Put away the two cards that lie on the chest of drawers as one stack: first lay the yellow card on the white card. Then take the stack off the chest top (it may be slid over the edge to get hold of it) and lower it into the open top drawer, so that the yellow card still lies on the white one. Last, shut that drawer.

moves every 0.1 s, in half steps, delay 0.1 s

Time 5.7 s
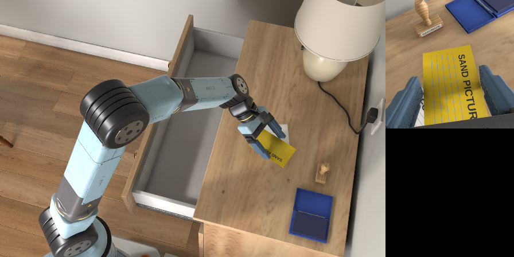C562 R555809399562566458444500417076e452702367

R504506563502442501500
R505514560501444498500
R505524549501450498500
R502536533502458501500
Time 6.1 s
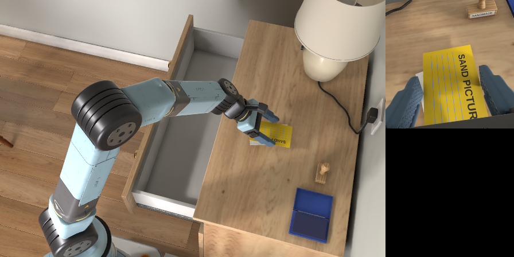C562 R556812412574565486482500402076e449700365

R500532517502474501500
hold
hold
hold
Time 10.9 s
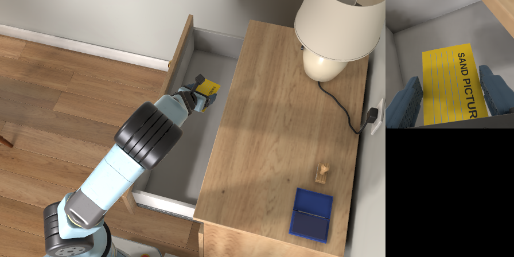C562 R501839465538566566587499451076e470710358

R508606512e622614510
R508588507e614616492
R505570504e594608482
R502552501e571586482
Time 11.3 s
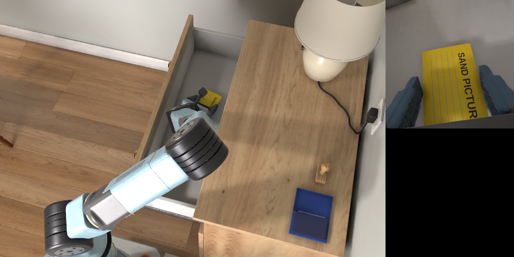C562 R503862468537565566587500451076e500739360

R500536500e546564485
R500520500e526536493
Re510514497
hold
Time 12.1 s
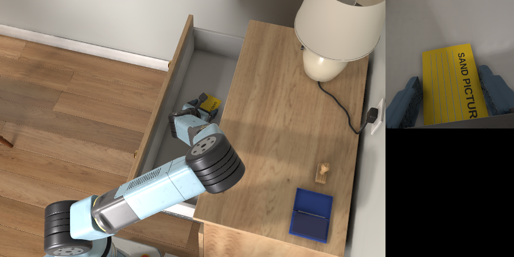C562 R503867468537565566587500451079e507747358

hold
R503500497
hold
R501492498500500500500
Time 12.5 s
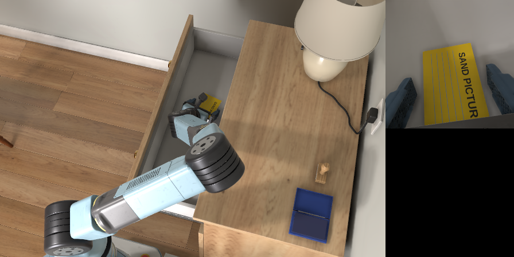C562 R503867468537565566587500451094e506747358

R498462499
R493424502500500500460
R489396500500500500460
R488384498499502502460e414394478
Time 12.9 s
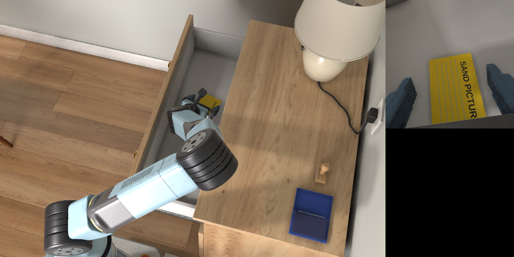C562 R502857468537565566587500451094e501740357

R491380496499512502460e399390485
R488382498500522500460
R472390500500530500460
R457402501500536500460
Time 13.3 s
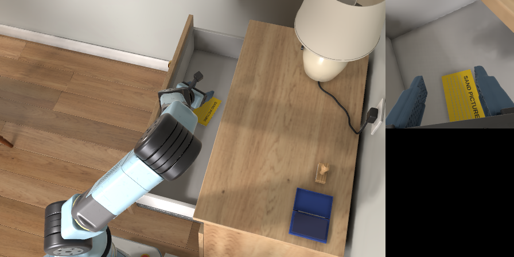C562 R499830468546566560579501439056e473711355

R434422505498540499460
R419444506498540499460e403458542
R405466509500540500460e437482547
R399484507500542500460e461498558
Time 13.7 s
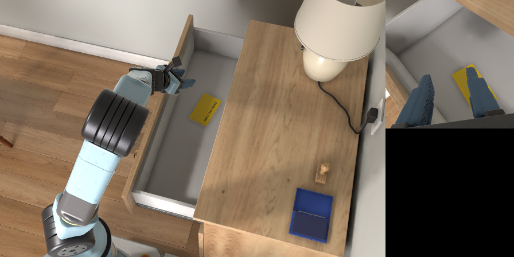C562 R485818469559566547561501421040e454701361

R393496511498540499465e477510572
R398512509497540501500e492524584
R410540506497540501500e508542603
R428564503498540499500e518560616
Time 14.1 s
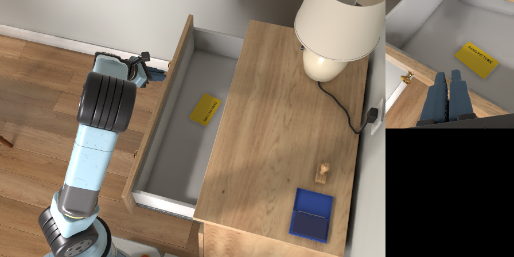C562 R461820471571566525532501405000e448705380

R461584500498540499500e527572615
R488590498500536500500e529574603
R502580494500528500500e528564579
R504558495500520500500
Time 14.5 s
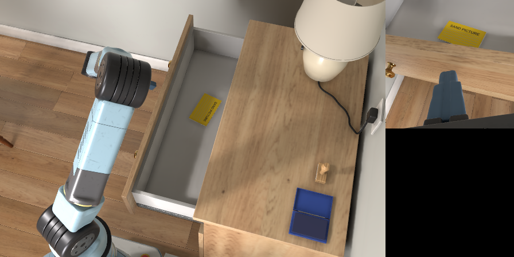C562 R456838470575566505507500400000e453719401

R503530497
R501508498
hold
hold
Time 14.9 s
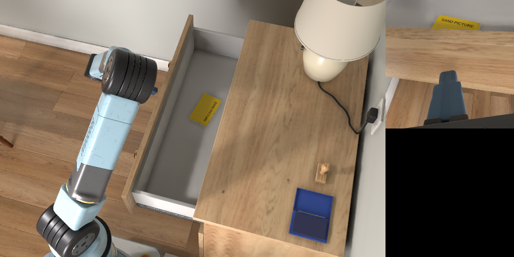C562 R457843470575566502503500400000e454722405

hold
hold
R500496500
R500494500
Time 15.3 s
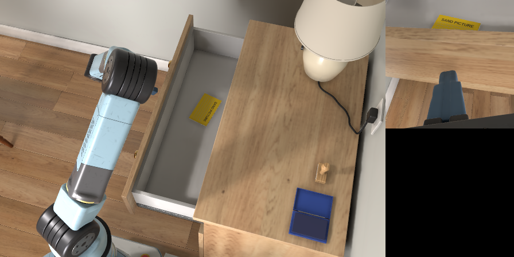C562 R457842470575566502503500400000e455722405

hold
hold
R503498497
R523498491500502500500
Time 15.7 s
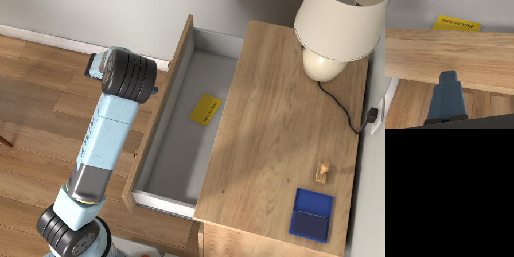C562 R457842470575566502503500400000e455722405

R545500487
R560500484e527496474
R572498480e531496469
R593498475e534494461
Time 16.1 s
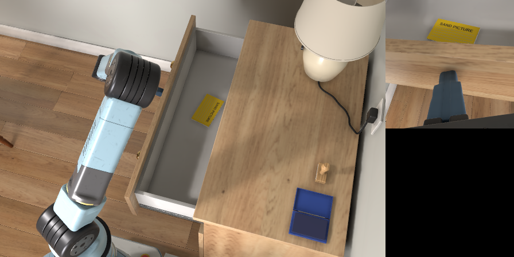C562 R467842467574567502502500400000e459721400

R601498472e533492457
R603500471e533494457
R605500471e533496459
R603500471e530498460
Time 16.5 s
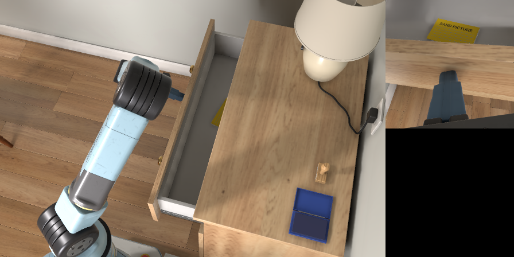C562 R484842462574567502502500400000e464720393

R603500471e530500460
R599500471e531502463
R593500473e528504466
R586500475500502500500e526504471
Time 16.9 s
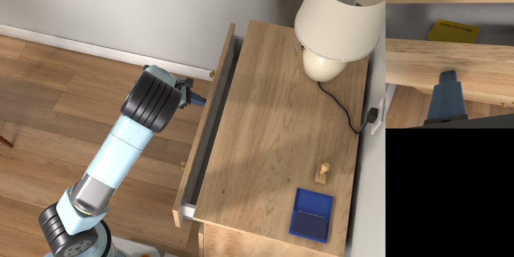C562 R503842457574567502502500400000e469719385

R577500478e523504474
R565500482e520506480
R553500484
R544500487
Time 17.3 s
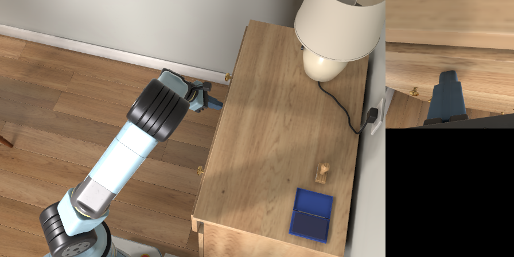C562 R518842453574567501502500400000e474720378

R534500489
R522500493
hold
hold
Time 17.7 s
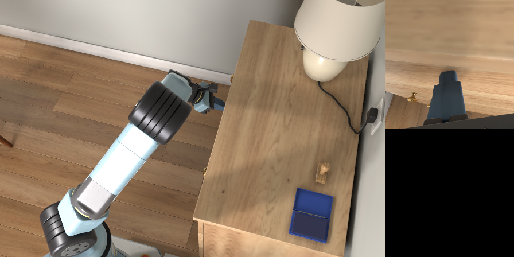C562 R521842452574567501502500400000e475720377

R479496505499500497540
R448490514499500497540e483494517
R422474524500498500540e471484515
R426458521500500500540e461476507
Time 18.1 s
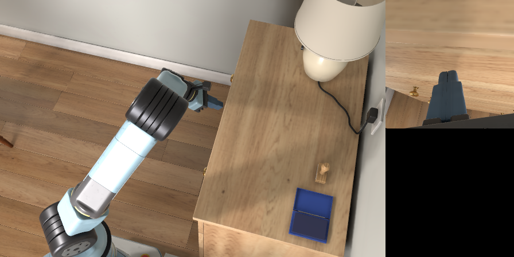C562 R514841454575567501502500400004e473719379

R428444520500500500540e454468502
R436440516500500500540e453468493
R445442515500500500540
R457450512500500500540
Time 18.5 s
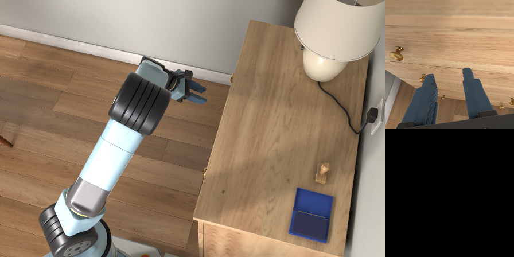C562 R499830458575566502502500400040e464713379

R476470506500500500540
R491488501500500500540
hold
hold
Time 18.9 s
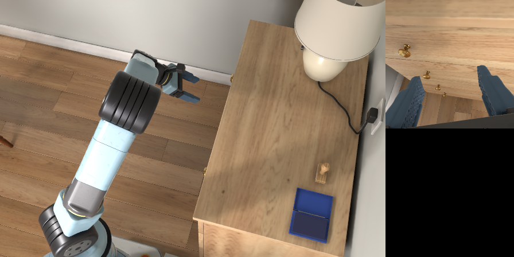C562 R495825460575566502502500400076e459709378

hold
hold
hold
hold
